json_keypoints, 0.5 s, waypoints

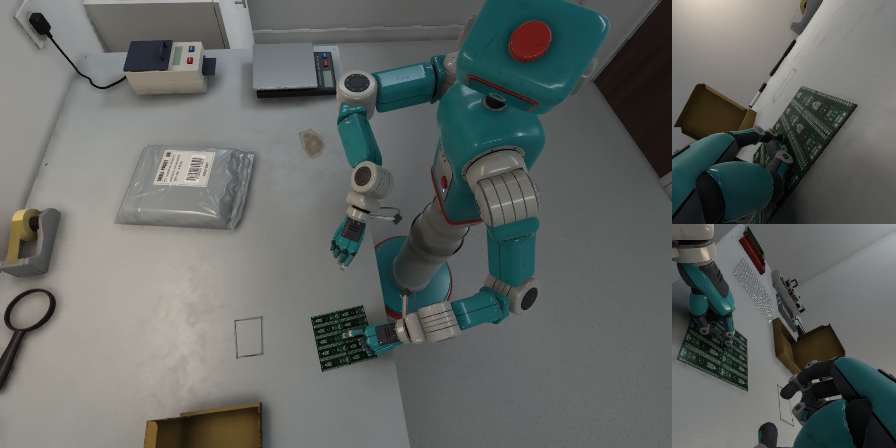R 331 186 86, 24 25 -94, 40 86 33, 12, tips 11 16 72, 11 46 73, 4 29 49, -6 27 44, -14 26 40. L 305 318 -11, 35 3 -94, -93 -8 -35, 0, tips 22 -52 61, 20 -75 79, 4 -26 42, -7 -25 39, -15 -25 36. Camera 399 421 687, -9 -47 -88, -99 11 4
{"right": {"points": [302.9, 156.7, 199.0, 325.0, 172.9, 81.1, 337.6, 199.8, 91.4], "thumb": [11.0, 15.8, 72.0], "index": [11.2, 46.0, 72.8], "middle": [3.9, 28.5, 49.1], "ring": [-6.2, 26.8, 44.0], "little": [-14.1, 26.1, 39.5]}, "left": {"points": [263.2, 314.5, 101.4, 295.8, 316.8, -14.5, 314.5, 318.4, -7.5], "thumb": [22.0, -52.1, 61.1], "index": [19.6, -75.1, 78.7], "middle": [3.7, -26.4, 42.0], "ring": [-6.5, -25.2, 38.5], "little": [-14.6, -24.7, 36.0]}}

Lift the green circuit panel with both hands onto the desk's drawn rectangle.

{"right": {"points": [303.3, 157.3, 198.7, 325.3, 173.5, 80.8, 338.0, 200.3, 91.1], "thumb": [10.6, 16.0, 71.7], "index": [10.9, 46.1, 73.1], "middle": [4.6, 28.6, 48.8], "ring": [-6.2, 26.8, 44.1], "little": [-13.9, 26.1, 39.8]}, "left": {"points": [260.2, 285.0, 100.4, 292.1, 287.3, -15.8, 310.8, 289.0, -8.9], "thumb": [21.0, -51.8, 62.4], "index": [19.4, -72.3, 79.9], "middle": [3.7, -26.4, 41.9], "ring": [-6.5, -25.3, 38.4], "little": [-14.2, -24.7, 36.4]}}
